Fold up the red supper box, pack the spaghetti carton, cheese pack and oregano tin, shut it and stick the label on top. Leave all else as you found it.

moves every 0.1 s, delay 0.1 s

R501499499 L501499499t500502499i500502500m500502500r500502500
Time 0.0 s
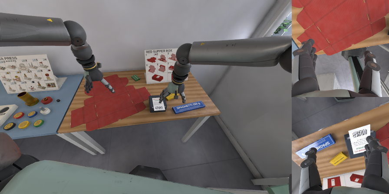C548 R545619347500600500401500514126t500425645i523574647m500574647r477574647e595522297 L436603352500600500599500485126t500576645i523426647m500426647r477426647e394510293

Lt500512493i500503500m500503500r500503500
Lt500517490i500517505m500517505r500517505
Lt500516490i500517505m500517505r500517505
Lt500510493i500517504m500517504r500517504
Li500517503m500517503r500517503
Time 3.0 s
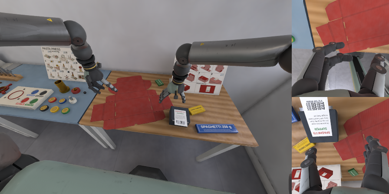C548 R544620347500600499401500514126t500425645i523574647m500574647r477574647e597522293 L436603352500600499599500485059t500598631i523501640m500521621r477501640e396510294

Lm500501495 B531507568
Lm500501495 B528506562
Lm500501495 B524505553
Lm500500495 B519504541
Lm500500495 B513503528
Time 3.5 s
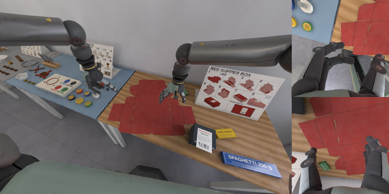C548 R545620347500600499401500514126t500425645i523574647m500574647r477574647e596522294 L436603352500600499599500485058t500598631i523501640m500523613r477501640e395510293

Lm500500495 B507502515
Lm500500495
Lm500500495
Lm500500495
Lm500500495
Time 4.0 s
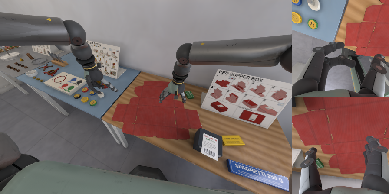C548 R545619347500600500401500514126t500425645i523574647m500574647r477574647e595522297 L436603352500600500599500485058t500598631i523501640m500523605r477501640e394510293

Lm500499495
Lm500499495
hold
hold
hold
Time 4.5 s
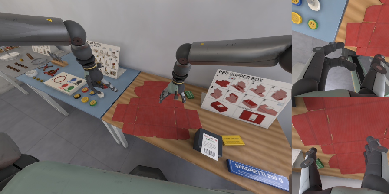C548 R545619347500600499401500514126t500425645i523574647m500574647r477574647e595522297 L436603352500600499599500485059t500598631i523501640m500522598r477501640e394510293

L500499499
L498498499500499500500
L495497499501497500500
L492495499501496500500
L490494499501495500500
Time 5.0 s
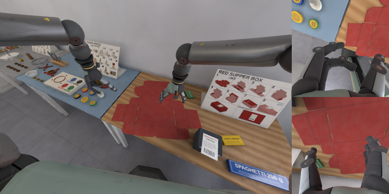C548 R545619347500600499401500514126t500425645i523574647m500574647r477574647e595522297 L434603352500600500599500488059t500598631i523501640m500522597r477501640e393510292

L488494499502494500500e497496494
L485493498502493500500e496495491
L483492497502492500500e494497490
L481492497502490500500e492498489
L479492497502489499500e491498488
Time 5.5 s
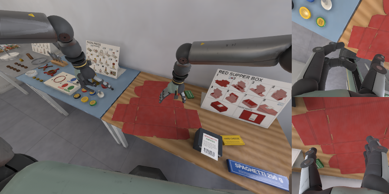C548 R545619347500600499401500514126t500425645i523574647m500574647r477574647e595522297 L426599352500600503600500502059t500598631i523501640m500522597r477501640e389508287

L477492496502488499500e490499486
L477492494502488499500e489500485
L477492493503487498500e488501483
L477493492503486498500e487502482
L476495491502485497500e487504482
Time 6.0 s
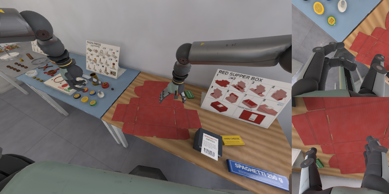C548 R545619347500600499401500514126t500425645i523574647m500574647r477574647e595522297 L412595350502600508597496526059t500598631i523501640m500522597r477501640e382508277

L477496490501485496500e487505482
L478498489501484495500e487507481
L480500489502484495500e486510481
L483503488501484494500e486513482
L486505488500484493500e486515482
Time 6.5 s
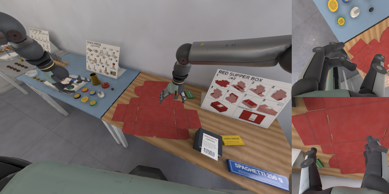C548 R545620347500600499401500514126t500425645i523574647m500574647r477574647e595522297 L400595345509599513584486553059t500598631i523501640m500522597r477501640e373513265

L489507488500484492500e487517483
L493509489500484491500e488519484
L497511490499485491500e488522486
L502513491499486490500e490523490
L507514492498487490500
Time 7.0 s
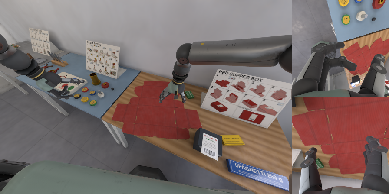C548 R545619347500600499401500514126t500425645i523574647m500574647r477574647e595522298 L396600340521596517561474575059t500598631i523501640m500522597r477501640e366524256

L512514494497488489500
L517514496497489489500e493528498
L522514498497490489500e494531501
L527513499496491489500e496533506
L531512500496493489500e499531510
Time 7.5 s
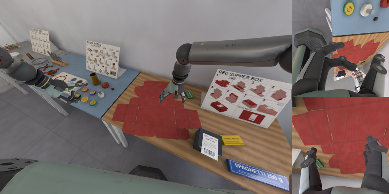C548 R545620347500600500401500514126t500425645i523574647m500574647r477574647e595522298 L405608339537591518537468587059t500598631i523501640m500522597r477501640e362539253

L535510502496494489500e500530514
L540507504495495490500
L543505504495497491500e504527521
L543503504495498492500e506522523
L545499505495499493500e509518526
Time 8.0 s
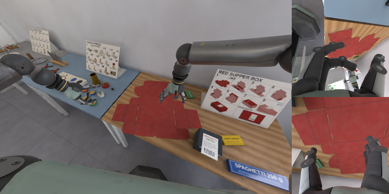C548 R545620347500600500401500514126t500425645i523574647m500574647r477574647e595522297 L426613341552584514522471593059t500598631i523501640m500522597r477501640e362554260

L546496504495500494500e511516528
L545494502495501496500e512509529
L545493501495501498500e514505531
L543491501496501499500e515502531
L541491498496502500500e516498530
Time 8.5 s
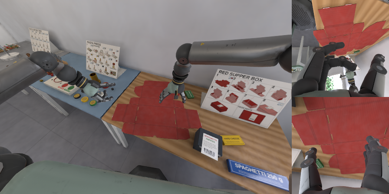C548 R545619347500600500401500514126t500425645i523574647m500574647r477574647e595522297 L450611343559580506520478596059t500598631i523501640m500522597r477501640e368560275

L538490497497502501500e516494529
L536489497497502503500e518488528
L532489497498502505500e520487528
L529489496498501506500e520483527
L526490495499500506500e518479522
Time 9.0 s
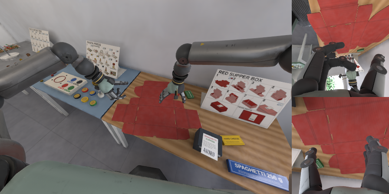C548 R545620347500600500401500514126t500425645i523574647m500574647r477574647e595523297 L469606342555584499525485596059t500598631i523501640m500522597r477501640e377556290

L522490496500500507500e517476520
L517490496500500508500e519477519
L514491497501499508500e520475516
L511492498501499509500e519473514
L508491498502498509500e519472511
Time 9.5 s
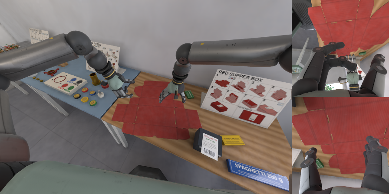C548 R545619347500600500401500514126t500425645i523574647m500574647r477574647e595522297 L479602340542591499525489596059t500598631i523501640m500522597r477501640e386543300

L505491499503497509500e518472508
L502491500503497509500e517472506
L500491501503496509500e516473504
L499492501503496508500e516474502
L497492502504496508500e516476501
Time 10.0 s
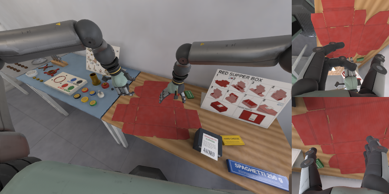C548 R545620347500600499401500514126t500425645i523574647m500574647r477574647e595522297 L480597341526596505521489597059t500598631i523501640m500522597r477501640e395527304

L495491503504496508500e515477500
L495491502504496507500e513478498
L494492502504496506500e511480497
L494492503504496506500e511482497
L494492503503496505500e511484497
